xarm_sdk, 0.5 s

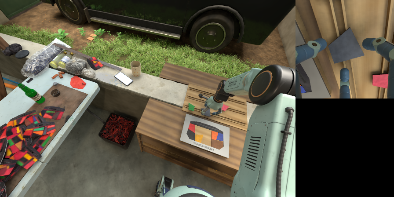R 557 34 42, 1 0 -100, 82 -57 1, 66, tips 0 -41 146, 35 20 146, -36 20 146. Base. Camera 33 239 808, 49 22 -84, 42 -91 0
arm.set_servo_cartesian([556.9, 33.8, 41.9, 179.4, -0.3, 55.0])
arm.set_gripper_position(395)
arm.move_thumb(0.0, -41.3, 146.0)
arm.move_index(35.4, 20.3, 146.4)
arm.move_middle(-35.6, 20.4, 146.5)
base.move(0.0, 0.0, 0.0)

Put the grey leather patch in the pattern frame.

arm.set_servo_cartesian([555.8, 33.6, 31.8, 179.4, -0.4, 55.0])
arm.set_gripper_position(247)
arm.move_thumb(0.0, -28.3, 146.1)
arm.move_index(24.1, 13.5, 146.5)
arm.move_middle(-24.2, 13.6, 146.6)
